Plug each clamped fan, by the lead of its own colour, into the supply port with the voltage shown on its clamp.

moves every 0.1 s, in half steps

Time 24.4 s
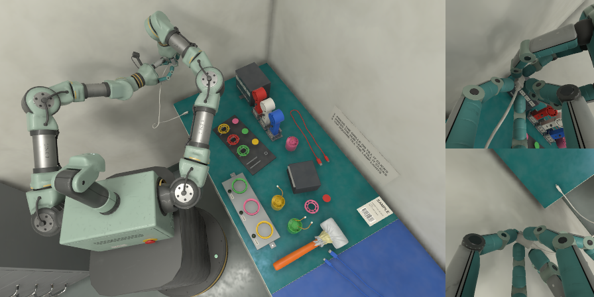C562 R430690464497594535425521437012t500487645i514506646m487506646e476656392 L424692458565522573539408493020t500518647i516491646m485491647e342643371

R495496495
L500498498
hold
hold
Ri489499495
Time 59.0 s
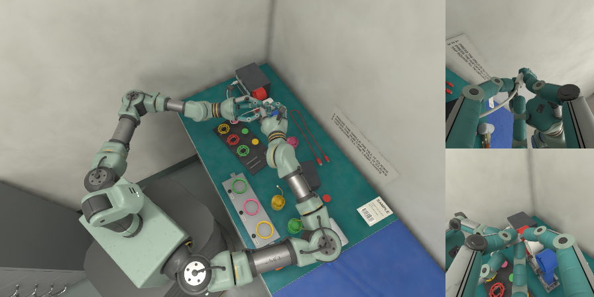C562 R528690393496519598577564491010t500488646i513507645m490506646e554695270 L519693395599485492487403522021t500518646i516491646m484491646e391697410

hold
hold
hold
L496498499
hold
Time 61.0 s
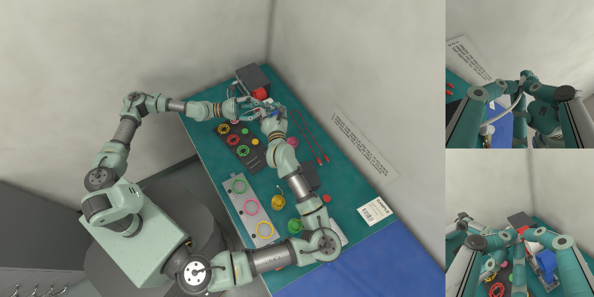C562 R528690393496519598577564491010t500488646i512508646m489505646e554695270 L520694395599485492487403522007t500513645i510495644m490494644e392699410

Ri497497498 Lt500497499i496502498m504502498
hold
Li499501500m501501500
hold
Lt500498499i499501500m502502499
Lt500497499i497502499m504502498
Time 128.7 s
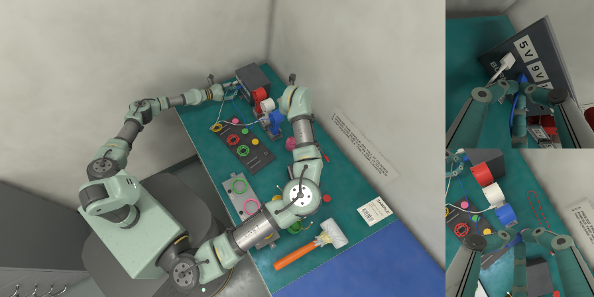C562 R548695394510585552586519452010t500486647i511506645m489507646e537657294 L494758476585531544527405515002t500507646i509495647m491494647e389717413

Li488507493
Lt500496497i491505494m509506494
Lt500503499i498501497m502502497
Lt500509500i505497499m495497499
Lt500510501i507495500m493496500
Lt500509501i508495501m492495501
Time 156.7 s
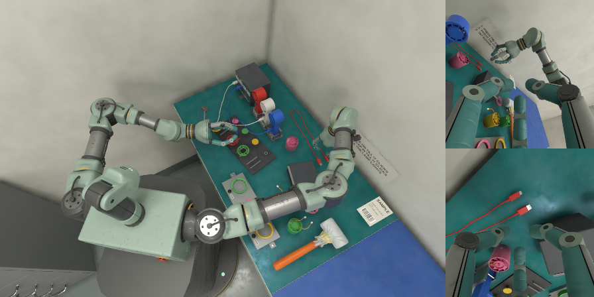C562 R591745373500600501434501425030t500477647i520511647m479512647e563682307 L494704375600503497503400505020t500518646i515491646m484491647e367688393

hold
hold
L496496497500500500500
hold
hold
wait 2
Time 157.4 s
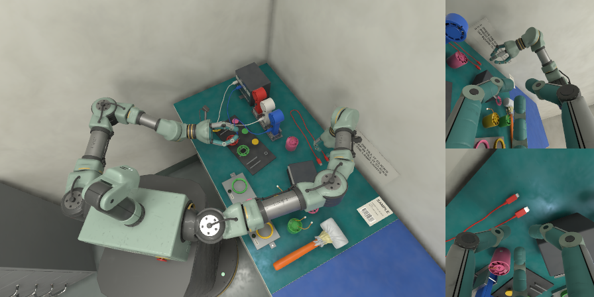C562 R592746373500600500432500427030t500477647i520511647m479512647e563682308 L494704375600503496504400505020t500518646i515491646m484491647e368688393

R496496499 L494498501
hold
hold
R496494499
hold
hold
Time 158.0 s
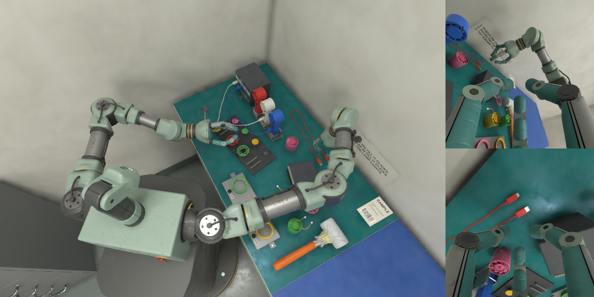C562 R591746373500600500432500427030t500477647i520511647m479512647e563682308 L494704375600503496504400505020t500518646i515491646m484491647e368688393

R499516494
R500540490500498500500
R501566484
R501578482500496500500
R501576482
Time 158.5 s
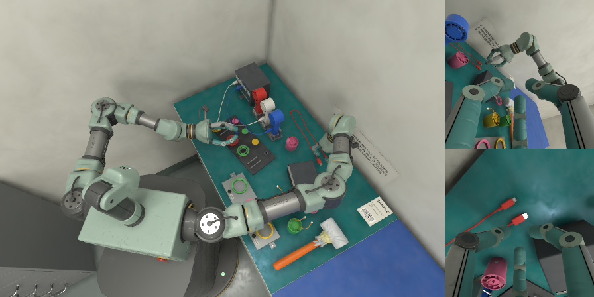C562 R592756371500600499433499426030t500477647i520511647m479512647e564686307 L494704375600503496504400505020t500518646i515491646m484491647e368688393

R501568486502496500500
R500558492
R499552496
R496546497
R496538497
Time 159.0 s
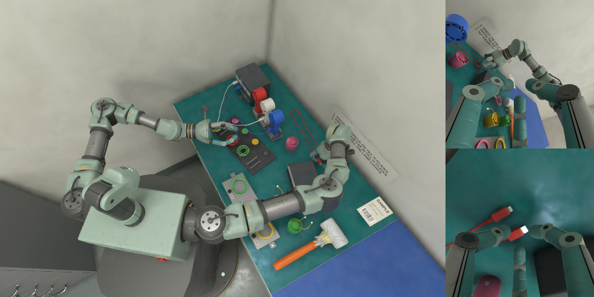C562 R592769370500600500434500425030t500477647i520511647m479512647e564691307 L494704375600503496504400505020t500518646i515491646m484491647e368688393

R496524497
hold
hold
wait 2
R498498498
R498502498
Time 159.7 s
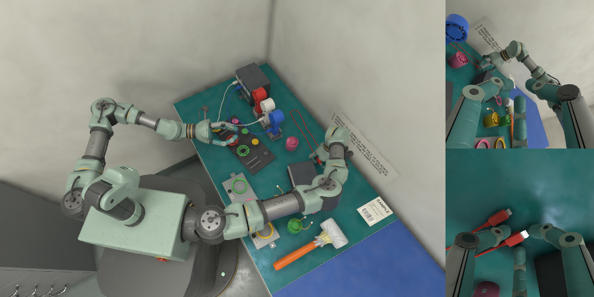C562 R592771370500600500434500425030t500477647i520511647m479512647e563693308 L494704375600503496504400505020t500518646i515491646m484491647e367688393

R498504498
hold
R496502497t500506500i496498500m505498500
hold
R496500497i496498500m505497500
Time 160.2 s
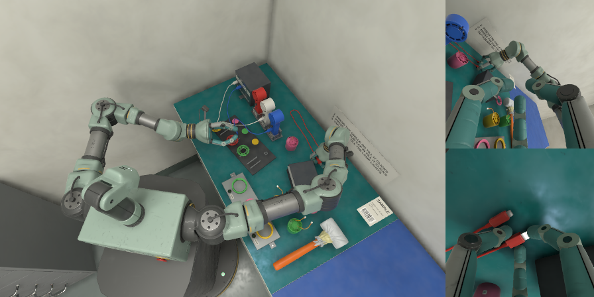C562 R593772370500600501434501425024t500480648i518510647m483510647e563693308 L494704375600503496504400505020t500518646i515491646m484491647e368688393

Rt500507499i496498500m505497500
R495500495t500507499i496498500m505497500
R495498495t500507499i499500500m505497500
Rt500503499i497499499m503498499
Rt500506497i493496496m507496496
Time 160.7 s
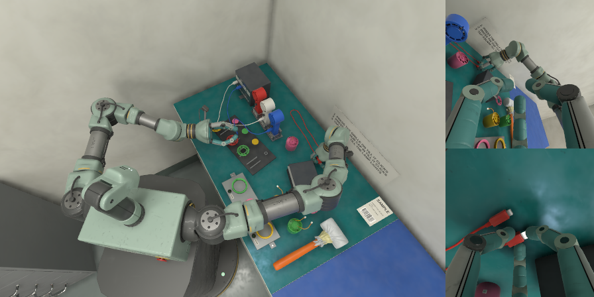C562 R592772370500600501434500425018t500484648i516509647m486508648e563693308 L494704375600503496504400505020t500518646i515491646m484491647e368688393

Rt500509495i489494494m511494493
Ri491495495m510494494
Ri494497498
Rm509493495
hold
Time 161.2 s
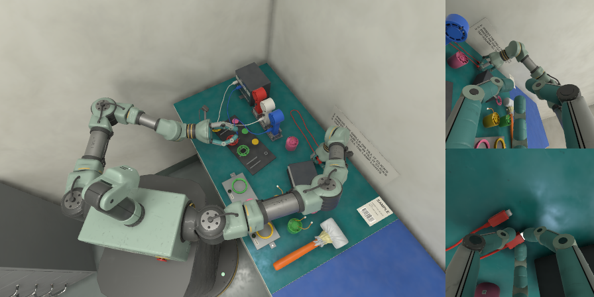C562 R592772370500600500434500425014t500485646i513507645m487509646e563693308 L494704375600503496504400505020t500518646i515491646m484491647e368688393

hold
R498498498 L498498498
R498490498m508492495 L501500496
R496480497 L503504493500502500500
R496470497 L508508491500504500500
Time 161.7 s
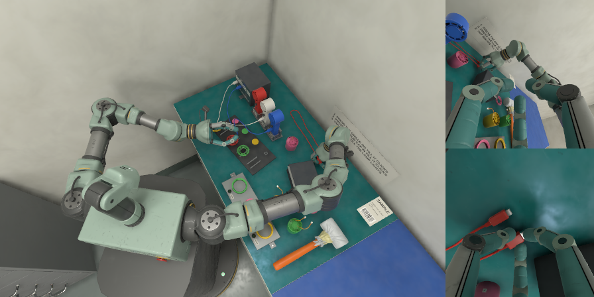C562 R593771370500600500434500425014t500485646i512507646m487509646e563693308 L494704375600504496504400505020t500518646i515491646m484491647e368688393

R496458497 L512512488500506498500
R496436499 L515514487502508498500
R496414499498498500500m507491495 L517518483502510498500
R494382499498492498500 L522520482502512498500
R491360494495486495500 L524524480502512498500
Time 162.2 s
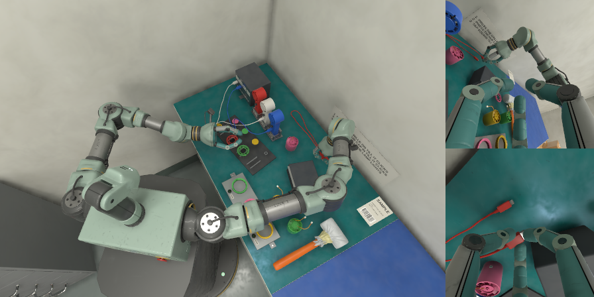C562 R592758370500600500435500424014t500485646i512507646m487508646e564687306 L498708372599503490503400504020t500518646i515491646m484491647e371694393

R485346491493476493500 L529528477503514496500
R474346485492470490500 L531532475503514496500
R450364474490462490500 L536536472503516496500
R422388463488456488500 L538536471503518496500
R393420451484450487500 L540536471502518498500
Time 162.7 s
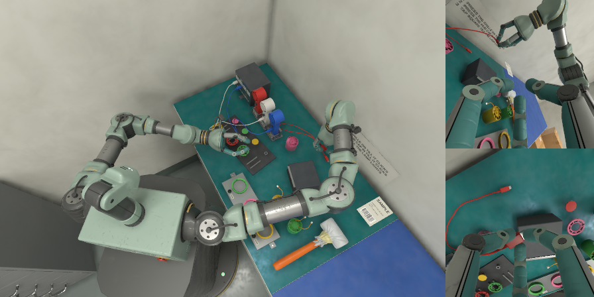C562 R584728365508599495456499410014t500485646i512507646m487508646e564676300 L506715367598501478501400502020t500518646i515491646m484491647e378709390

R372444443483444484500 L544534470502516498500
R365468440481438482500 L546530470502514498500
R366484442479434482500i496498498m507490495 L548526472502512498500
R378494446479436484500 L550522475502508498500
R393500453481440484500 L549516477500506498500
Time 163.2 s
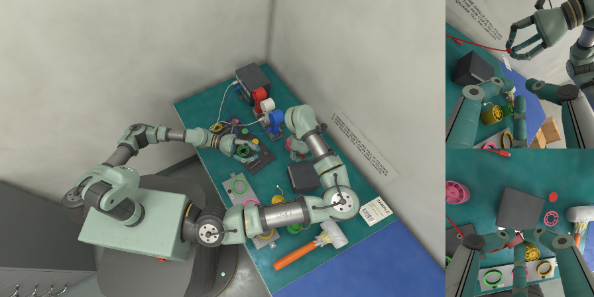C562 R559722354525596489497489401014t500485647i512507646m486508646e565673294 L516722361595500469500400500020t500518646i515491646m484491647e388721385

R414502461484450487500 L549510479
R435502469487462491500 L546506480
R461500480493478497500 L542504482
R480498490496490499500 L538504485
L531502486
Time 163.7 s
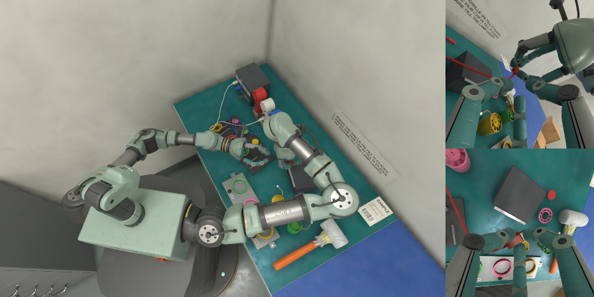C562 R549723350533594489517483403014t500484647i512507646m486508646e564671295 L525724358595500468500400500020t500518646i515491646m484491647e398725380

Ri498497498 L527500489
L520500490
L516500491
L509498494
hold
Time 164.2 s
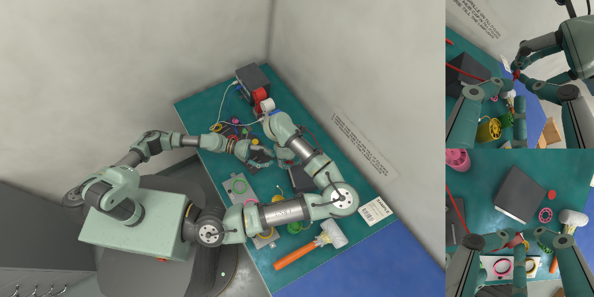C562 R549723350532594489517482403014t500484647i512507645m486508646e564671295 L530724356595500468500400500020t500518646i515491646m484491647e403725378

hold
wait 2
Rt499508496i498499499m508491494
hold
L512500492506500501500
L533506486514502503500
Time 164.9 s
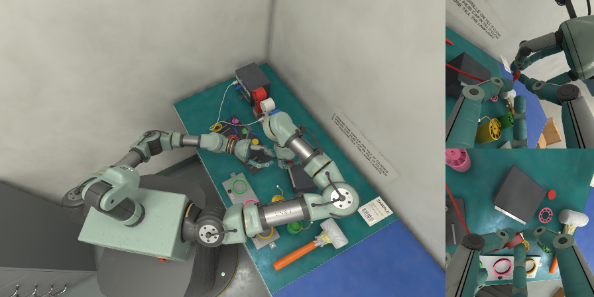C562 R549723350532594489517482403014t500484646i512507645m487508646e564671295 L530724356595500468500400500020t500518646i515491646m484491647e404725378

L550510481520504504500
L552510481518504503500
L544508482514504503500
L533504486
L523502488
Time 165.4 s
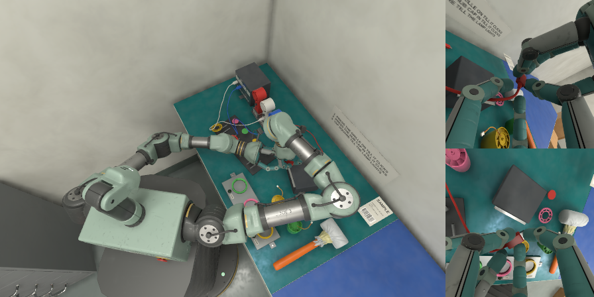C562 R549723350532594489517482403014t500484646i512507645m487508646e564671295 L540727353594506466502401489020t500518646i515491646m484491647e414723373

hold
L503498496
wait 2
Lt500497500i498502500m503502500
L498494498t500497499i497502499m505503498
Lt500498500i498501500m503502500
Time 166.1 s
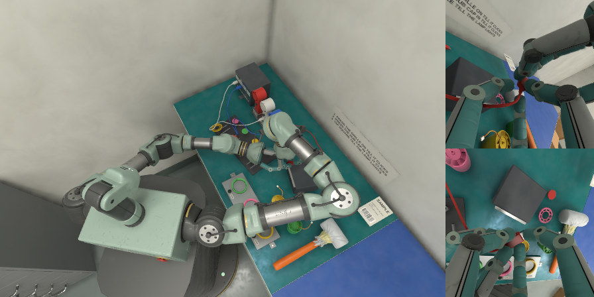C562 R549723350532594489517482403014t500484646i512507645m487508646e564671296 L542727352594506466502401489016t500516646i514492646m486492647e416723372

Lt500496500i496502500m504502500
L496496497
Rt499509496i499499500 Lt500496500i497502500m504502500
Lt500496500i496502500m504502500
Lt500496500i496502500m505503500
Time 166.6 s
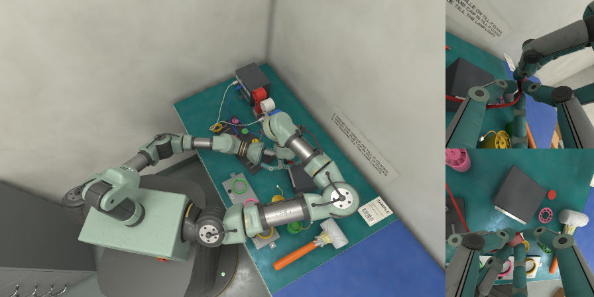C562 R549723350532594489517482403014t500484646i513507645m487508646e564671295 L542727352594506466502401489007t500511646i510494646m490494647e416723372

Lt500501500i496502500m505503500
Lt500501500i496503500m501501499
Lt500498499i498501499m503502498
Lt500493497i495503496m507504495
Lt500490496i491505494m512507493
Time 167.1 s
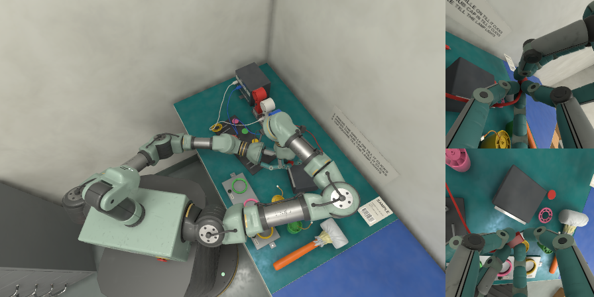C562 R549723350532594489517482403014t500484646i513507646m487508646e564671295 L542727352594506466502401489003t500511647i508495647m492495647e416723372

Lt500493497i493504496m510506495
hold
Li492505495
Lm510506494
hold
Lt500493497
hold
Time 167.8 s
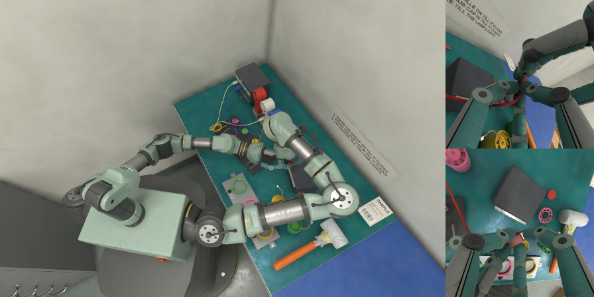C562 R549723350532594489517482403014t500484646i513507646m487508646e564671296 L542727352594506466502401489003t500509646i508495647m492495647e416723372

Rt500504498i499499500m504495498 Li491505494m511507493
Rt500501500i499500500m501500500
Rt500499500i501501500m499501500 Lt500492496
Rt500497500i503502500m497501500 Li490506494m512507493
Rt500496499i504502500m496501499
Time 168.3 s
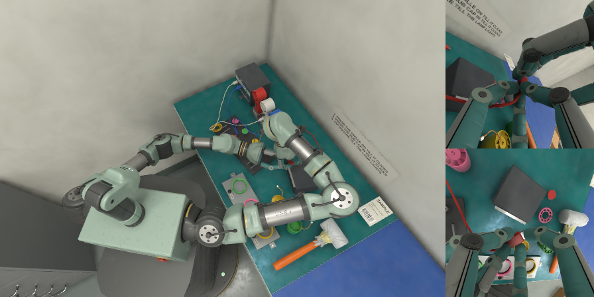C562 R549723350532594489517482403019t500481647i514508646m485509646e564671296 L542727352594506466502401489002t500509646i508495646m492495647e416723372

Ri504502500m497501500
Rm498501500 Lt500494497i492505495m510507494
Rt500499500i502501500 Lm509506494
Ri502501501m499501501
hold
Ri501501501 Li493505496
Rm499500500
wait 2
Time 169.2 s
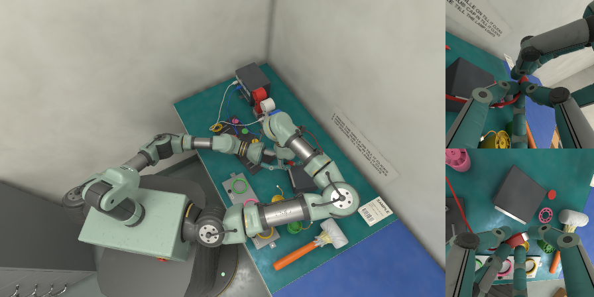C562 R549723350532594489517482403026t500479646i518510647m482511647e564671295 L542727352594506466502401489002t500509646i507495646m492495647e416723372

R493474495e496482499 L476492499
R491452492 L459488502498498500500
R503438496502508500500 L455480502487496502500
R522446504506518503500 L467472500473494505500
R561476524511534508500 L491464496455492510500
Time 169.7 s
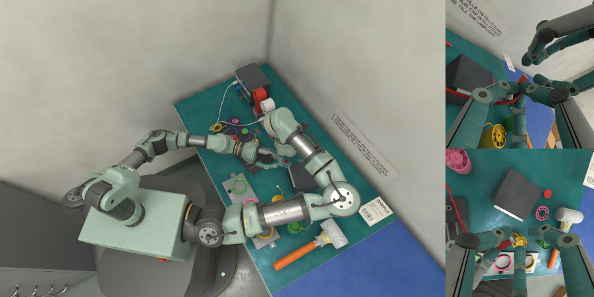C562 R549716350532594489514484402026t500479646i518510647m481511647e564667294 L536725353594505468503400495002t500509646i507495646m492495647e410720376

R596508539514546513500 L509462494445490512500
R621532549515556517500 L520458492439488513500
R630540553517560517500 L520458492437488512500
R630540555517562516500 L516460493441488511500
R628540555518562514500 L511464494449490511500
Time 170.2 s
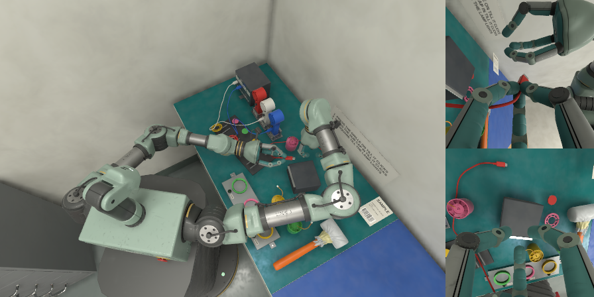C562 R572721359516598489479493403026t500479646i518510647m481511647e564672296 L540717352597501474510407536002t500509646i507495646m492495647e412714378

R626538554518562514500 L509472494460492509500
R624540554518560514500 L507478495470494507500
R615546550518556514500
R602554544516548511500 L501490496491498502500
R571566532513536507500
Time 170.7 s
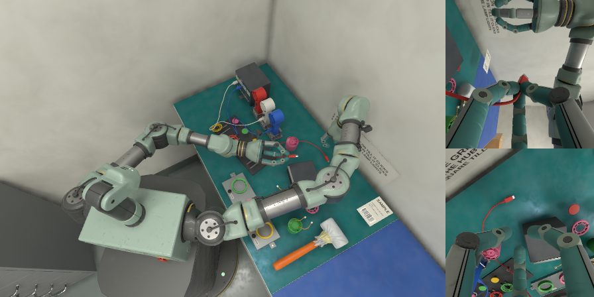C562 R596730370502600496442498419026t500479646i518510647m481511647e562675310 L541714352598500478513417555002t500509646i507495646m492495647e414710378

R541578518
R515578507504510501500
R502566500
R498542498
R496520497
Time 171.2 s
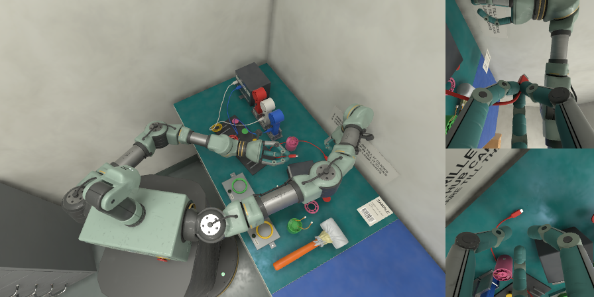C562 R602745373500600499434499425026t500479646i518510647m481511647e561683315 L541713352598501478513418555002t500509646i507495646m492495647e414709378

hold
hold
hold
hold
R496518497
R496540497
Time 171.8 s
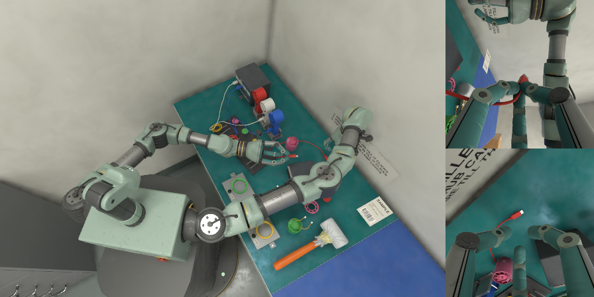C562 R602746373500600500434500425026t500479646i518510647m481511647e561684315 L541713352598500478513417555002t500509646i507495646m492495647e414709378

R496564497
R496576497500498500500
R496576497
R497568495
R497558495
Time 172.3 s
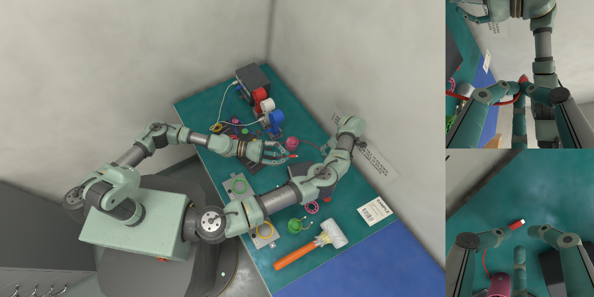C562 R602760373500600499435499424026t500479646i518510647m481511647e560691317 L541713352598501478513417555002t500509646i507495646m492495647e415709378

R497552495
R494546497
R494538497
R494524497
hold
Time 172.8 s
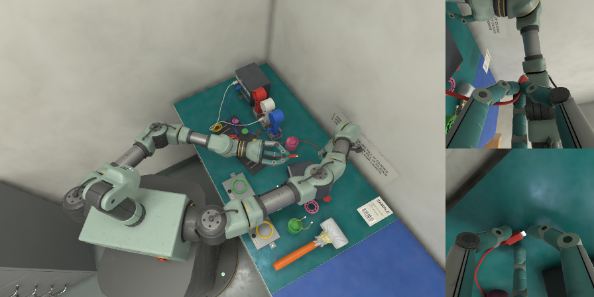C562 R602771373500600499435499424026t500479646i518510647m481511647e560696318 L541713352598500478513417555002t500509646i507495646m492495647e414709378

hold
hold
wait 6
R494498497
R494500497
hold
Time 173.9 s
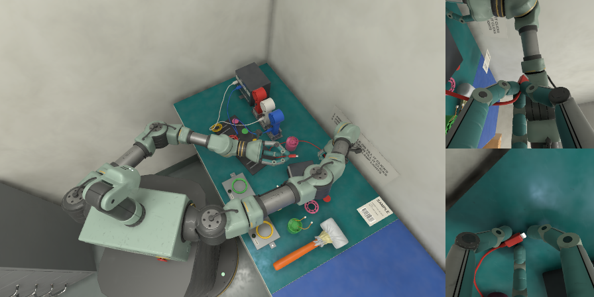C562 R602772373500600499435499424026t500479646i518510647m481511647e559696318 L541713352598500478513417555002t500509646i507495646m492495647e414709378

R496500497t500504500i495497500m505498500
hold
Rt500504500m505497500
Rt500504500i494497499m505497499
R494498499t500504500i494497499m505497500
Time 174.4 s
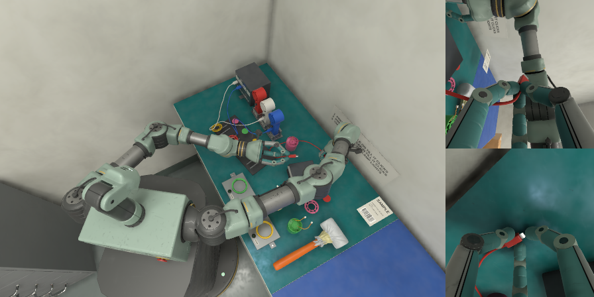C562 R602772373500600499435499424016t500484646i514509647m487508647e559697319 L541713352598500478513417555002t500509646i507495646m492495647e415709378

Rt500504500m504497500
Rt500499500i495497500m499500500
Rt500502499i498498499m502498499
Rt500506497i494496496m506495496
Rt500509496i491495494m511493494
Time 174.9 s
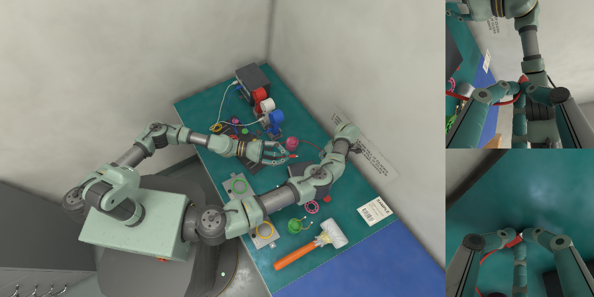C562 R602772373500600499435499424010t500485646i510506646m489507646e559697318 L541713352598500478513417555002t500509646i507495646m492495647e415709378

hold
Ri495498498
Rm509492495
hold
hold
R496488497m508491494 L492492500502500500500
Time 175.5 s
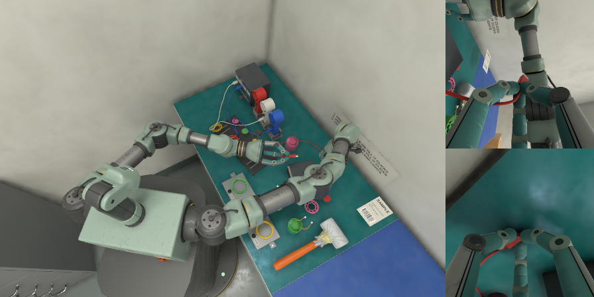C562 R602772373500600499435499424008t500486646i509505645m490508646e559697318 L541713352598500478513417555002t500509646i507495646m492495647e415709378

R496478497 L484486501504500501500
R496460497 L475478503506500501500
R494440497 L466472506508500501500
R492414499i497499499m507491495 L458466508510500502500e473444525
R485388501500498498500 L451460509514500503500e466428528
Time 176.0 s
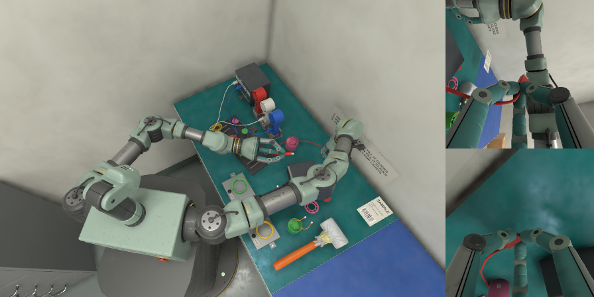C562 R602762373500600499435499424008t500486646i508505645m490507646e561692316 L536709353598503478514415551002t500509646i507495646m492495647e411703381

R474366509503492496500 L443452512516500503500e460416529
R460350517503486494500 L435448512518502503500e452412530
R446344526503480494500m507490495e499452496 L428444515520502504500e442408526
R439342531503476493500e491430502 L422444514520502504500e439406521
R434344534505470493500 L420446511522500504500e438406515
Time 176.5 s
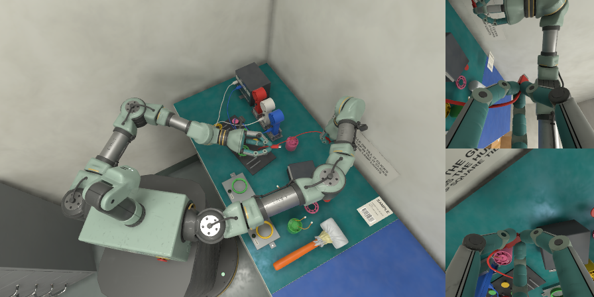C562 R593732378504600502444504417008t500486646i508505645m489507646e562680312 L523699356597508478516410539002t500509646i507495646m492495647e400684387

R432344534506466491500 L419448509522500504500e433406510
R431344534506462489500i498500499m508490494 L416448504522500504500
R424350534506458489500 L414452502524502504500
R415358531509456487500 L412454502524502504500
R400370524509452487500 L412458502524500504500
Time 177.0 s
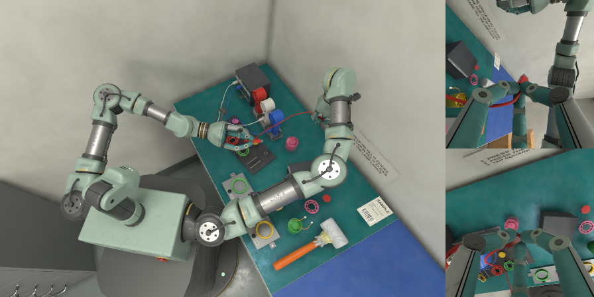C562 R579702385510599509470512405008t500486646i508505645m489507646e558664313 L506690358597514480519405524002t500509646i507495646m492495647e385664388

R384388513509448485500i499500500 L412462504524500504500
R369400504509444483500 L411466506521500506500
R356412497511442484500 L412472514521502506500e416442482
R350420496511442484500 L411478520521502506500e414454482
R349430504511440484500 L412482526524500504500e412470483
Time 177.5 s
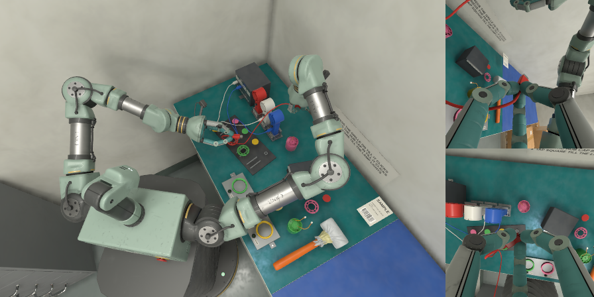C562 R552683387516596522511520403008t500486646i508505645m489507646e556654310 L488684361596521482523403509002t500509646i507495646m492495647e368649384

R350440516509442483500 L413488530524500504500e409488487
R356456540509442485500 L414494535524500504500
R358470563509444485500 L413498539522500504500
R362484582509444485500 L415500543522500504500
R364492594511444486500 L415500543522502504500
